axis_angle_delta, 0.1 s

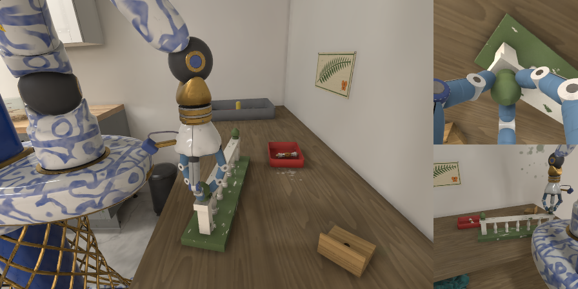R 386 -87 134, -1 0 -100, 11 99 0, 24, tips 0 -20 145, 18 9 146, -17 12 146. Base. Camera 448 -473 391, -6 92 -38, 100 4 -6

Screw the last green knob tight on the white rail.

position: 0.0 0.0 0.1; rotation: -0.02 0.00 -1.00 29.0; gripper: 0.9; thumb: 0.0 0.9 -0.4; index: -1.6 -0.7 -0.8; middle: 1.4 -1.1 -0.8
base: 0.0 0.0 0.0
